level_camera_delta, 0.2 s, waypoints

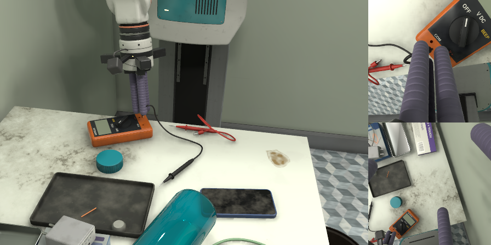R -359 170 656, -16 81 -56, -91 -34 -24, 116. L -70 511 791, 10 96 -25, -97 15 17, 10. Camera 579, 3 57 82, 100 -5 0

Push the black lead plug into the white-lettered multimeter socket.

R501501499500500500500 L500501499500500500490
